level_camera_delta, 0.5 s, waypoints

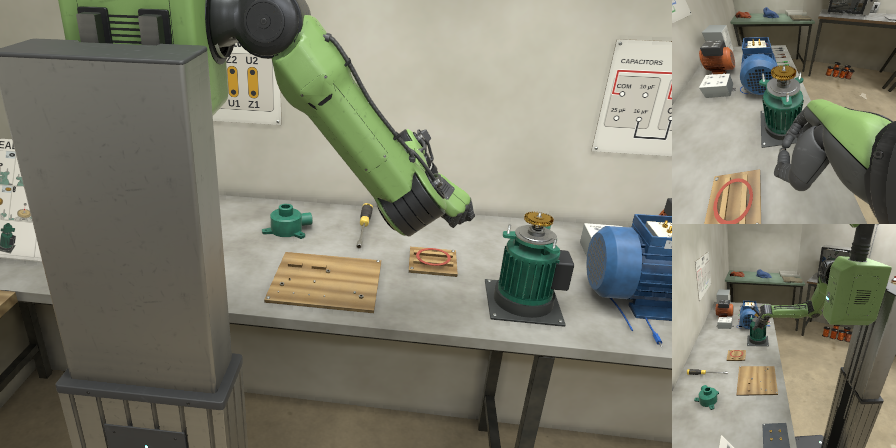R 270 590 1176, 17 87 47, 83 14 -55, 0, tips 17 35 106, 19 55 107, 6 45 63, -10 43 56. Base. Camera 767, 1 46 89, 100 -2 0

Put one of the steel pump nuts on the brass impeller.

R500499501500500500499t500505498i501496498m500500500r500500500 B500500382
